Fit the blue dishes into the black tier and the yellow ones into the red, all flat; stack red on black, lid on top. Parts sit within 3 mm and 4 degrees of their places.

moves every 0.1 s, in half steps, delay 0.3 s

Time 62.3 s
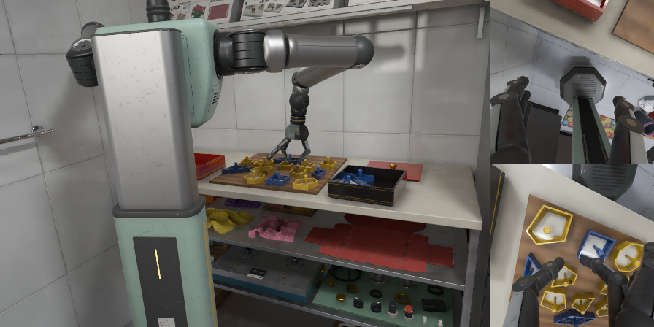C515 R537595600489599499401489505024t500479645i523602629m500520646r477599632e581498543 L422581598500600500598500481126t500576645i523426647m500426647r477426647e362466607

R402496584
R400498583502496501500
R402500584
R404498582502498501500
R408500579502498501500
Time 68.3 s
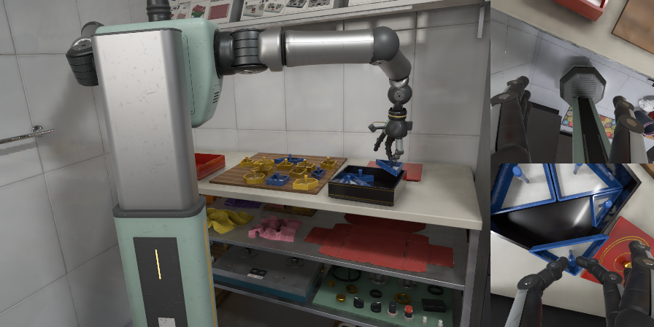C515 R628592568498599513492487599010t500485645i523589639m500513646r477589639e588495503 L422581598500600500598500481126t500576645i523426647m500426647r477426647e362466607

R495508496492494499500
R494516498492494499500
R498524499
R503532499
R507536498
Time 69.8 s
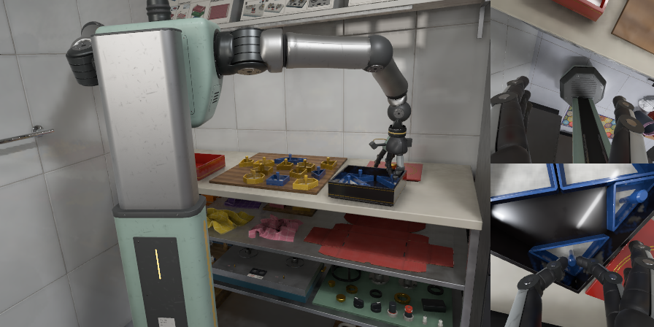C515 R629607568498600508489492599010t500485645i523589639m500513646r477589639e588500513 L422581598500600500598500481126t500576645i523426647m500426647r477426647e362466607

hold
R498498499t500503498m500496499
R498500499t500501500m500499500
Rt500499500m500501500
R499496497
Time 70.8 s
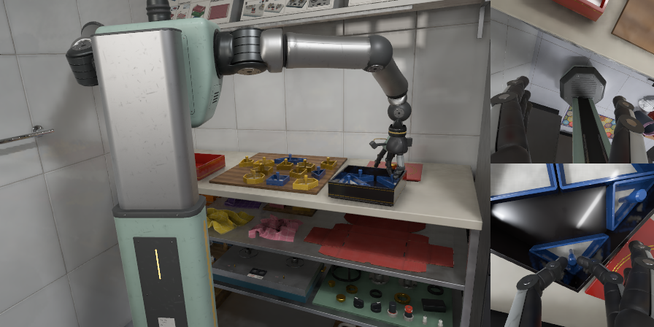C515 R630605569498600508489492599013t500484645i523589639m500515647r477589639e588499512 L422581598500600500598500481126t500576645i523426647m500426647r477426647e362466607

R429464549500460500500i500510493r500510492
R411484564500452500500t500499500i500508494r500508493
R400494572499448502500i500505496r500504496
R398498571501446503500i500503497
R398498570501446503500i500502498r500505495
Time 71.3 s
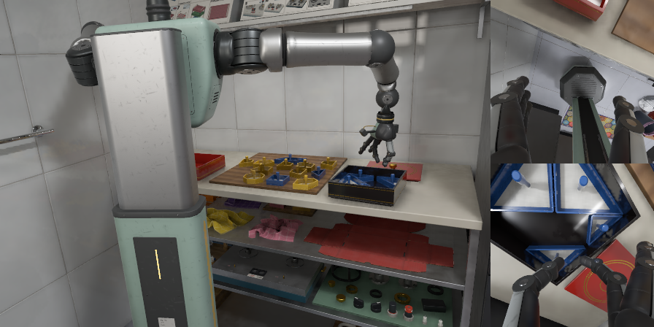C515 R618595577497600508466492594023t500478645i523598633m500519647r477598633e588497510 L422581598500600500598500481126t500576645i523426647m500426647r477426647e362466607

R396498569502446501500i500501499
R398498570504448501500e491504567
R404500565503450503500i500504496e486502567
R414504561503454503500i500503497
R427512550503462503500
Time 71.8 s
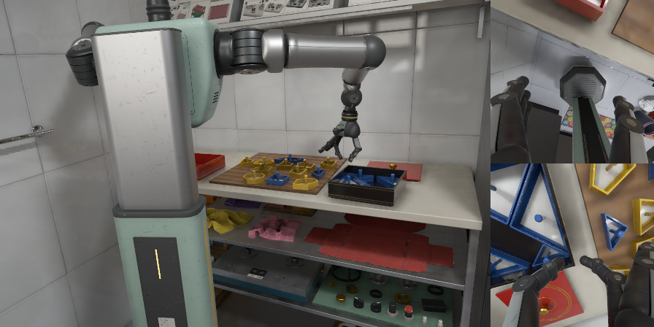C515 R590595596492600506424490565024t500478645i523600632m500520647r477597634e587499522 L422581598500600500598500481126t500576645i523426647m500426647r477426647e362466607

R447520534502476501500i500503497
R468524518502490501500
R485516507502496501500
hold
hold
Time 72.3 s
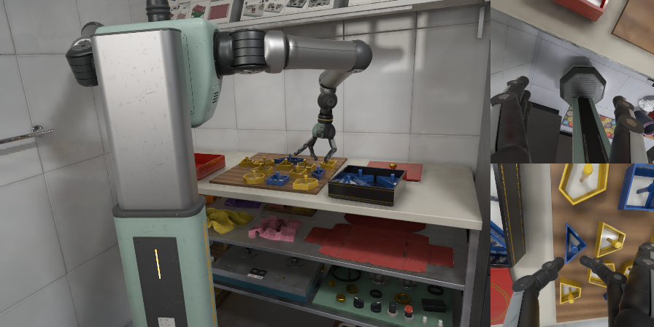C515 R571600610489599504407488535024t500478645i523600631m500520647r477598634e583501539 L422582598500600500598500481126t500576645i523426647m500426647r477426647e362466607

hold
R496512494
R493528491500502500500t500502500i500502498m500499500
R493530491i500504497m500498500r500504496
R496524494t500503500i500503498r500505495
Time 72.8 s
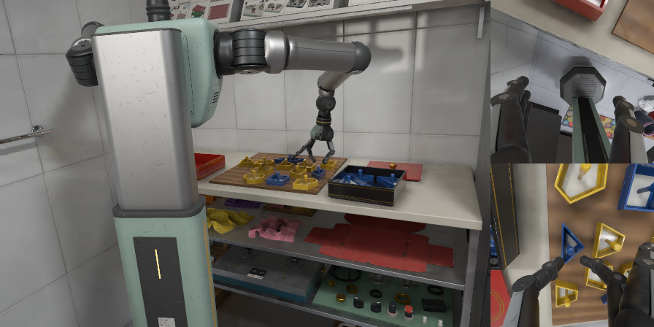C515 R570602610488599505407488535024t500478645i523600631m500520647r477598634e583502539 L422581598500600500598500481126t500576645i523426647m500426647r477426647e362466607

R498512499t500505500m500495500
R498502499t500506500m500494500
Rt500506500m500494500
Rt500506500m500494500
Rt500502499m500498499
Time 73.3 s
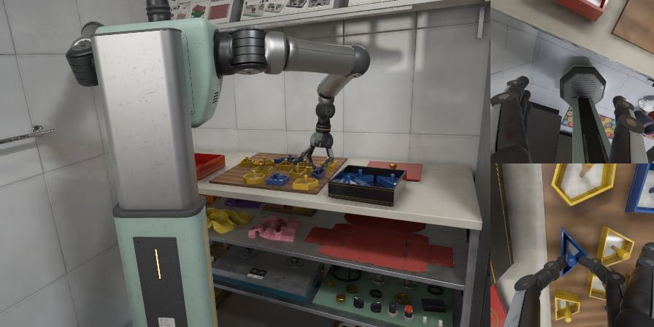C515 R569607610488599505407488535014t500483645i523602630m500515647r477598633e582505540 L422581598500600500598500481126t500576645i523426647m500426647r477426647e362466607

Rt500504498i500499500m500493497r500503497
Ri500497502r500501500
R499494497t500506498i500496503m500492497r500499501
R499476497i500498501r500499501
R498454499
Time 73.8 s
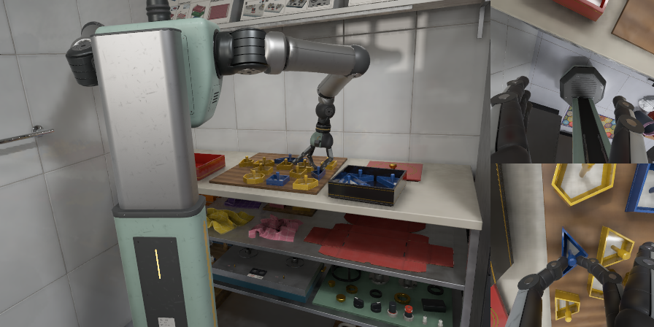C515 R569607609488599505407488535010t500485645i523599632m500513647r477597634e582505540 L422581598500600500598500481126t500576645i523426647m500426647r477426647e362466607

R499432497t500505498i500502498r500498502
R503422491
R526436465
R551458435500502500500
R567478416500506500500
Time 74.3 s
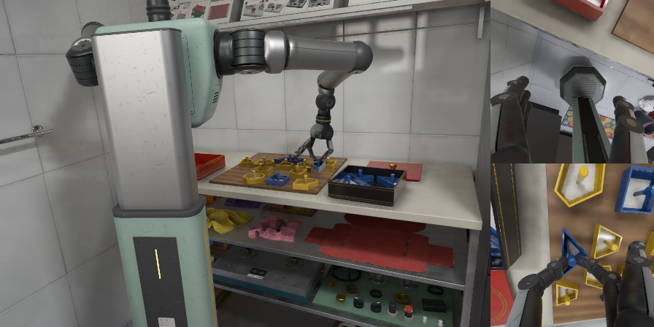C515 R570596609489599505407488535009t500486645i523591639m500513647r477596635e583501537 L422581598500600500598500481126t500576645i523426647m500426647r477426647e362466607

R574490406
R576496402498504499500
R576496402498504499500
R577496404500504500500
R573498409500506500500
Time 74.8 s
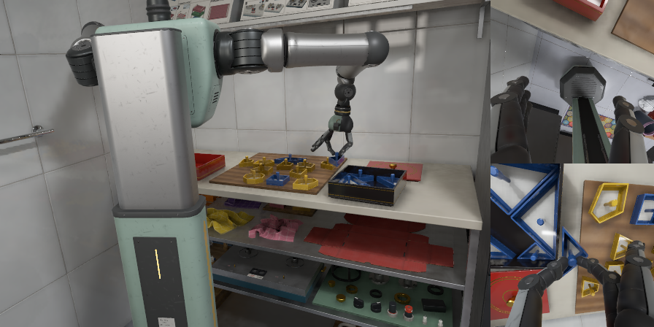C515 R588589587489599505409488538009t500486645i523590639m500513647r477595636e588496514 L422581598500600500598500481126t500576645i523426647m500426647r477426647e362466607

R567500416
R559502424498504499500
R544506442
R526510463
R511506483501500498500
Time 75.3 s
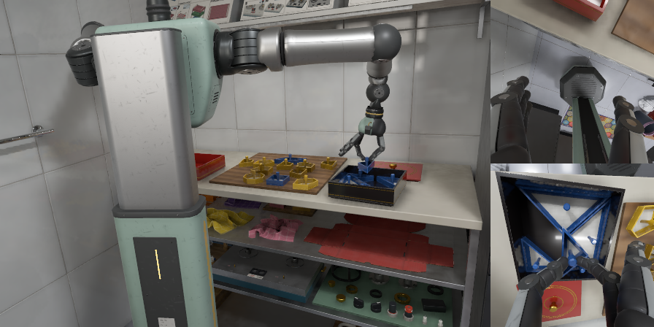C515 R608589563489599505410487542009t500486645i523590639m500513647r477595636e587493497 L422581598500600500598500481126t500576645i523426647m500426647r477426647e362466607

hold
hold
hold
hold
R501502498
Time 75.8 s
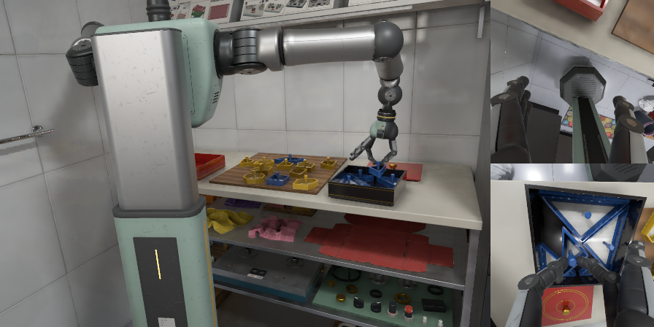C515 R612591559489599505410488543009t500486645i523590639m500513647r477595636e587493495 L422581598500600500598500481126t500576645i523426647m500426647r477426647e362466607

R503508499500498500500
R500520500
R497530501
R498534499
R499536497
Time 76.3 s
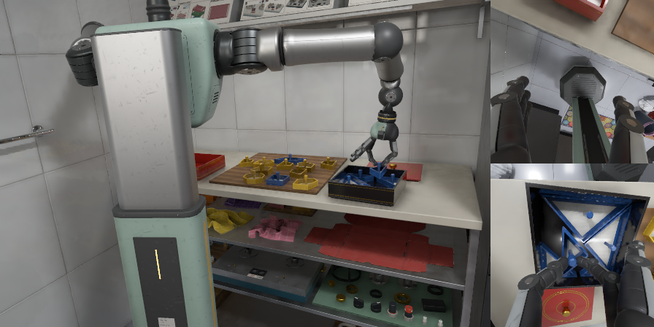C515 R613593558489599505410488542009t500486645i523590639m500513647r477595636e587493495 L422581598500600500598500481126t500576645i523426647m500426647r477426647e362466607

R496536499
R496534499
R497528497
R496520499
R496510499
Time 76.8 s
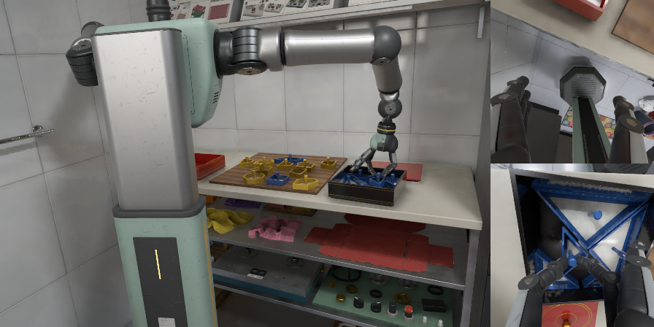C515 R612603559489599505410488542009t500486645i523590639m500513647r477595636e588495499 L422581598500600500598500481126t500576645i523426647m500426647r477426647e362466607

hold
hold
R499496497502500501500
hold
hold
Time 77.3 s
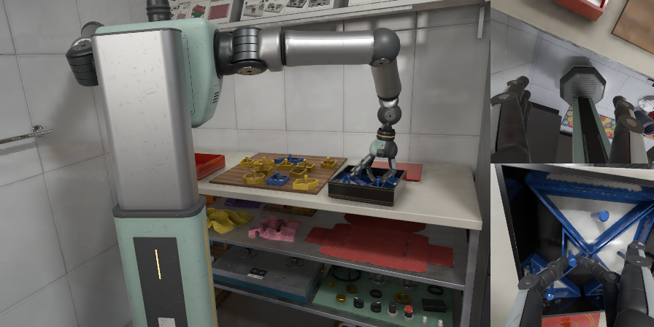C515 R612607559489599505410488542009t500486645i523590639m500513647r477595636e588496501 L422581598500600500598500481126t500576645i523426647m500426647r477426647e362466607

hold
hold
R496498499
R496498501
hold
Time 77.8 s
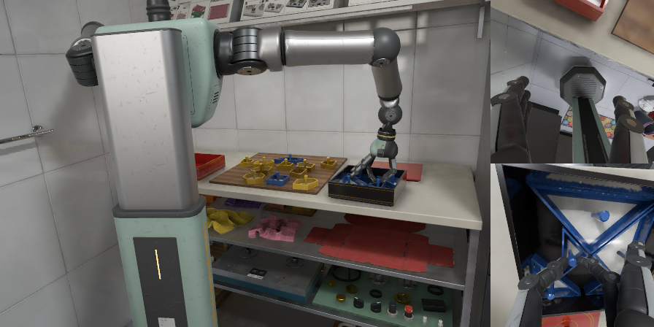C515 R612607559489599506410487542009t500486645i523590639m500513647r477595636e588496501 L422581598500600500598500481126t500576645i523426647m500426647r477426647e362466607

hold
hold
R499496497
hold
hold
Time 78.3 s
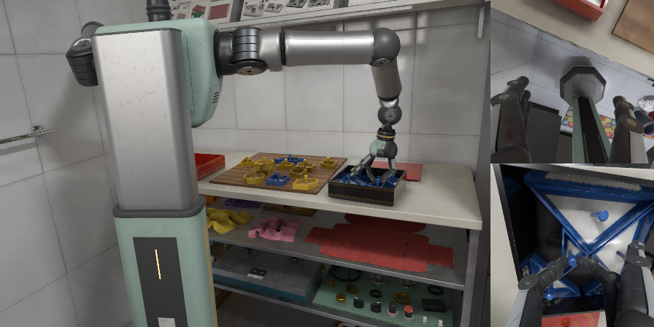C515 R612608559489599506410487542009t500486645i523590639m500513647r477595636e588496501 L422581598500600500598500481126t500576645i523426647m500426647r477426647e362466607

R498498499t500504499i500504497m500494498r500499500
R498500499t500501500i500501499m500498500r500499500
Rt500499500i500501500m500501500r500501500
Rr500501500
R499492497t500499500
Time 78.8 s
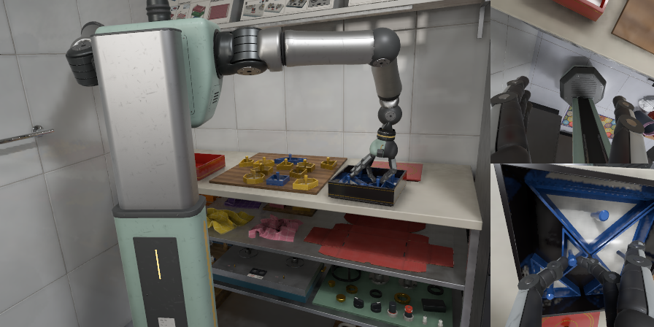C515 R612608559489599506410487542010t500485646i523590639m500513647r477593636e588496501 L422581598500600500598500481126t500576645i523426647m500426647r477426647e362466607

R499470497t500499500i500501500m500501500
R493450502500498500500t500497500i500498501m500503500
R467442514501488498500t500494499i500504497m500506499r500503498
R437450528499476497500i500506496r500505496
R410468544499466497500i500512491m500503500
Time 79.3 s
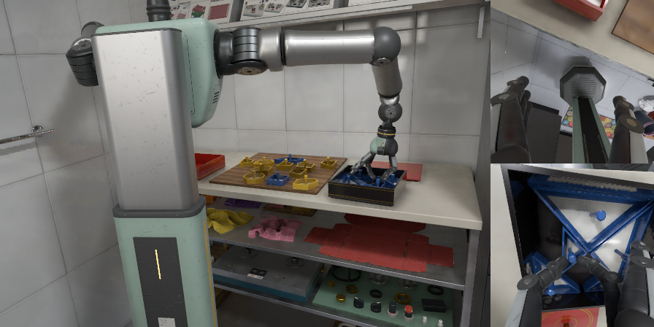C515 R612602559489599506410487541014t500484646i523590639m500515647r477595636e588495499 L422581598500600500598500481126t500576645i523426647m500426647r477426647e362466607

R389486555499458497500t500498500r500504496
R379496558498456499500r500504496
R379500558500454500500i500504496
R377498558500454500500i500503497r500502498
R375498557499454502500i500503497r500505496
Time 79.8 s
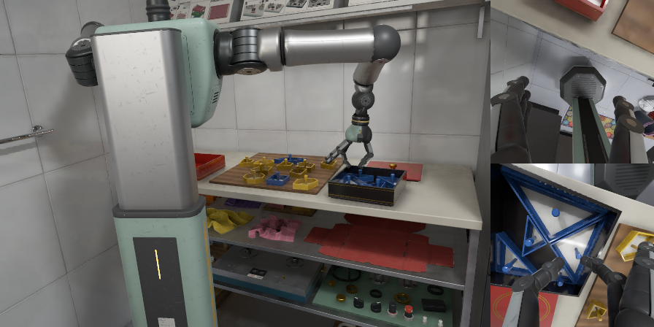C515 R587595571490599501401490510024t500479645i523599632m500520647r477598633e588495503 L422581598500600500598500481126t500576645i523426647m500426647r477426647e362466607

R375498559499454502500e493520597
R377498558499454502500e485518605
R382498557499456502500e477516611
R383502553499458502500r500502498e468512612
R393504549499462502500e464496606
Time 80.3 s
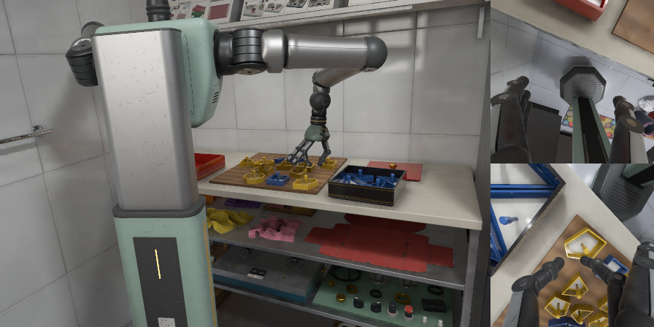C515 R554595587490599497406489466024t500478645i523599632m500520647r477601631e586501526 L422581598500600500598500481126t500576645i523426647m500426647r477426647e362466607

R409510541499466502500e458496598
R436520530500478500500r500502498e467502567
R460526515502490501500
R483518505r500503497
R496504501
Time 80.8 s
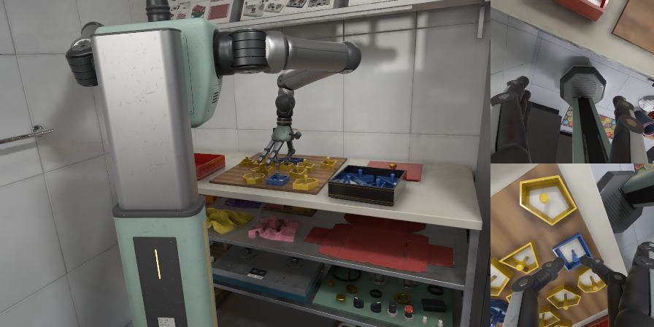C515 R529597599491599492422488439024t500478645i523599632m500520647r477601631e578501549 L422581598500600500598500481126t500576645i523426647m500426647r477426647e362466607

hold
hold
hold
hold
R501498498
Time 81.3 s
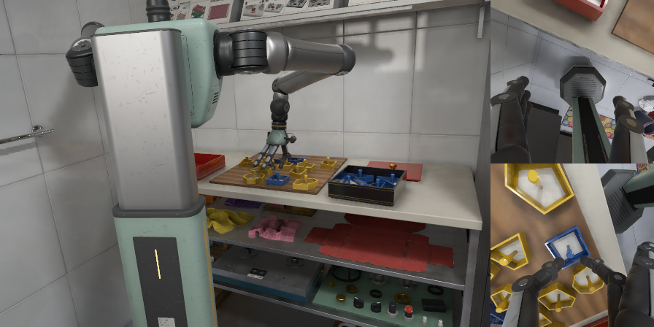C515 R526601600491599493423488437024t500478645i523599632m500520647r477601631e575503554 L422581598500600500598500481126t500576645i523426647m500426647r477426647e362466607

hold
hold
hold
R498512499
R498526499t500502500m500498500r500502498
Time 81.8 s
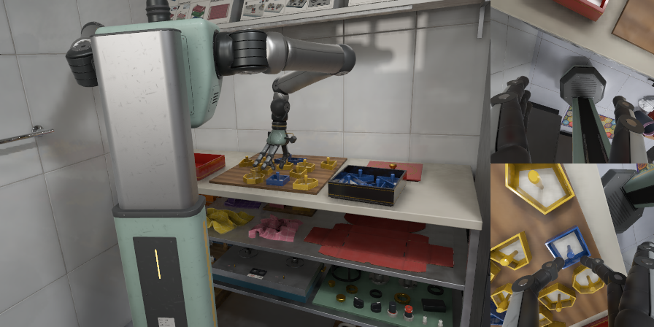C515 R526601600491599493423488437024t500478645i523599632m500520647r477601631e576503554 L422581598500600500598500481126t500576645i523426647m500426647r477426647e362466607

R498530499t500503499i500502498m500495498r500501499
R498524499t500501500i500503497m500498500r500502498
R499512497500500500500t500504500m500496500
Rm500497501
Rt500504500m500495500
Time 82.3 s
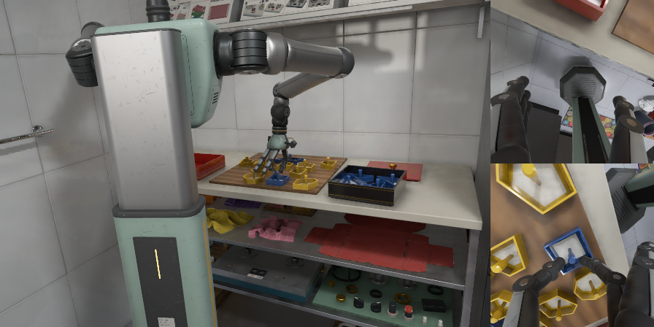C515 R526606601491599493423488437020t500480645i523599632m500517646r477600632e575505554 L422581598500600500598500481126t500576645i523426647m500426647r477426647e362466607

Rt500504500m500495500
Rt500504500m500495500
Rt500502500m500500499
Rt500502499i500503497m500494497r500502498
R498494499t500503499i500500499m500493497r500499500
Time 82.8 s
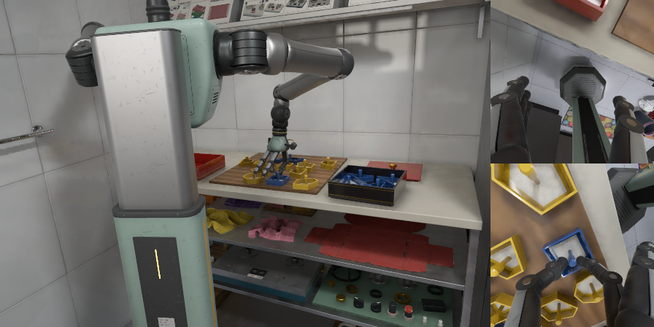C515 R526607601491599493423488437011t500484645i523599633m500513647r477600632e575506555 L422581598500600500598500481126t500576645i523426647m500426647r477426647e362466607

R498474499i500499501r500498502
R499450497i500499501r500498501
R505428498500498500500r500499500e508456495
R517420493498494499500t500504498i500499500e509436493
R554436481498486499500e517432470
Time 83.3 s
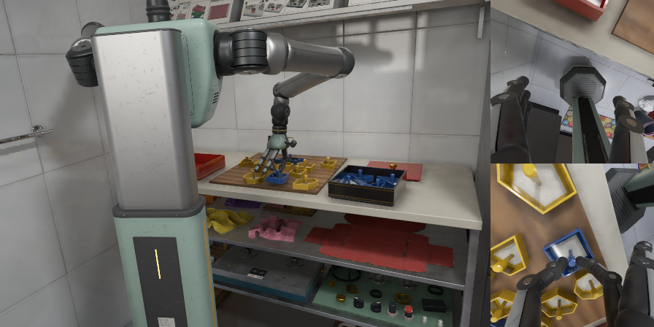C515 R526602601491599493423488437010t500484645i523596635m500512646r477595635e575504554 L422582598500600500598500481126t500576645i523426647m500426647r477426647e362466607

R592464469500478500500e526450446
R616484461500472500500i500495503r500504497e531476431
R624494458498470499500e529492432
R628498457498470499500e524502434
R628496459501470498500e519502437
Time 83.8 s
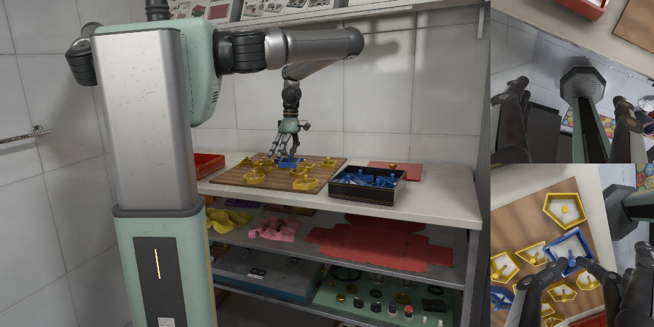C515 R541589596492599492432488428010t500485645i523594635m500512646r477591639e580491546 L422581598500600500598500481126t500576645i523426647m500426647r477426647e362466607

R626498456501470498500e513498445
R624496456501470498500
R624496458499470497500
R623498459499470497500
R614500462501472498500
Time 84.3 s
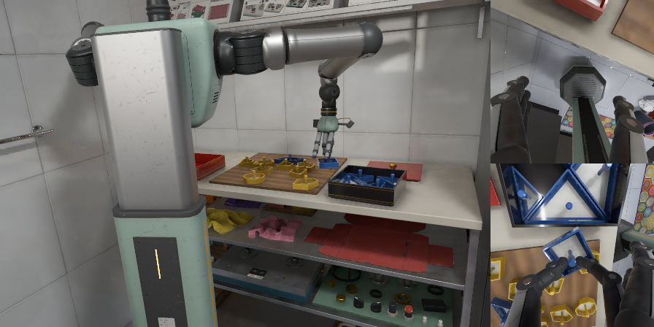C515 R580589584494599489457488410010t500485645i523590638m500512646r477592638e587490524 L422581598500600500598500481126t500576645i523426647m500426647r477426647e362466607

R600502466501476498500
R575504474499482496500
R548508483499488496500
R522506493
hold
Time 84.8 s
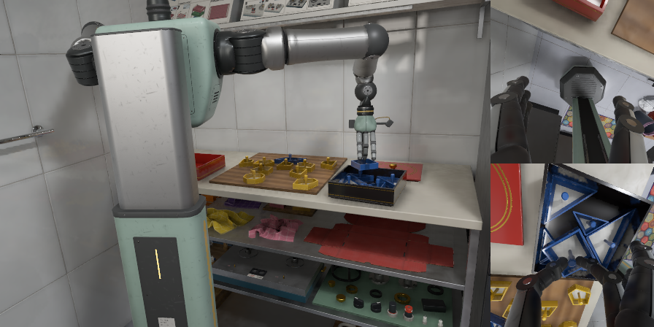C515 R607590575496599488478487403010t500485645i523590639m500512646r477592638e588491520 L422581598500600500598500481126t500576645i523426647m500426647r477426647e362466607

hold
hold
hold
hold
R496496499
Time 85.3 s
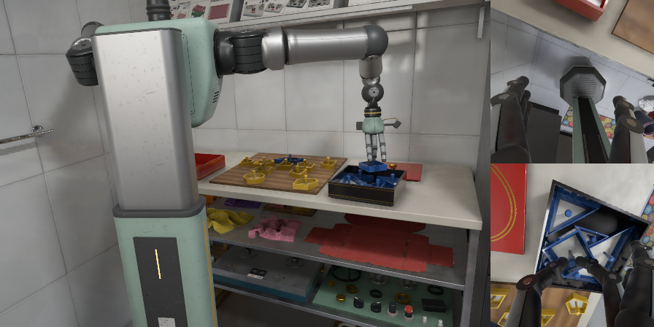C515 R612591574498599488481487403010t500485645i523590639m500512646r477593638e588492520 L422581598500600500598500481126t500576645i523426647m500426647r477426647e362466607

hold
hold
hold
R496502499502504501500
R496508501504508499500
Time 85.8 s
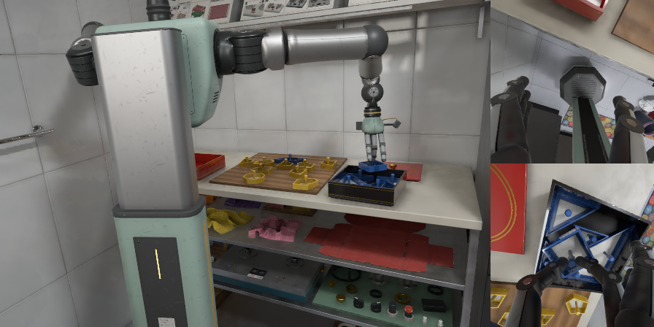C515 R612591574498599488481488403010t500485645i523590639m500512646r477593637e588492520 L422581598500600500598500481126t500576645i523426647m500426647r477426647e362466607

R496518501504506499500
R496526499
R499534502
R501534504
R499522502
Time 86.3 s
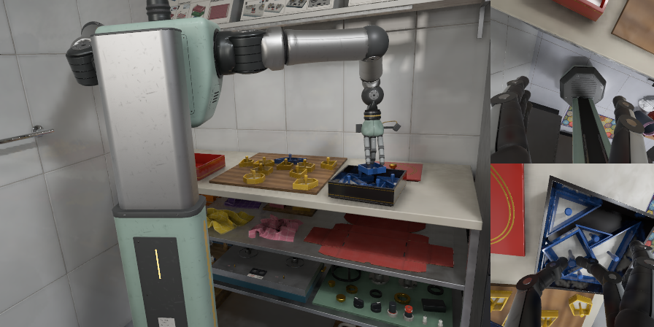C515 R611596574498599490478490403010t500485645i523590639m500512646r477593637e588493520 L422581598500600500598500481126t500576645i523426647m500426647r477426647e362466607

hold
hold
hold
hold
R498498499
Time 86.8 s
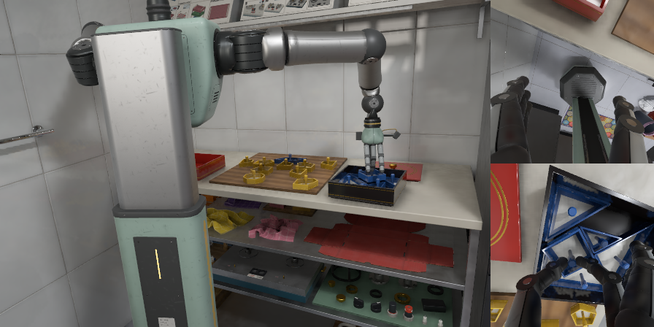C515 R612601575498599490478490403010t500485645i523590639m500512646r477593637e587494523 L422582598500600500598500481126t500576645i523426647m500426647r477426647e362466607

R501504498
R499512497i500499501m500495499
R497520497
R497524497
R496520499
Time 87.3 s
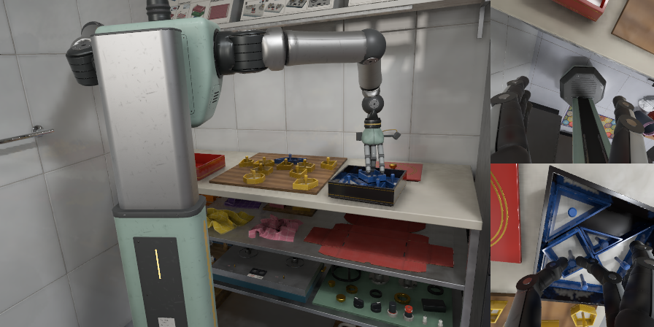C515 R612602575498599490478490403010t500485645i523590639m500512647r477593637e587495523 L422581598500600500598500481126t500576645i523426647m500426647r477426647e362466607

R496510499
R498500499
hold
hold
hold
